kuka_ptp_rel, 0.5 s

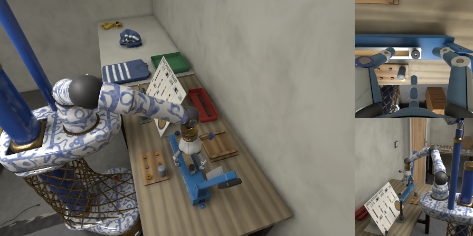R joints 70 57 53 93 -55 55 121, 485 -302 901, 4 -3 -100, -48 -87 1, 89, tips 0 -52 147, 45 26 147, -45 26 147. Torso joints 582. Base. Camera 294 -781 1642, 20 70 -69, 95 -30 -2

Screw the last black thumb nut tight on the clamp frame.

PTP_REL {A1 7.04, A2 0.24, A3 9.13, A4 8.23, A5 -8.42, A6 0.66, A7 -44.66}
GRIP(88.8)
SET_torso({t1 1.1})
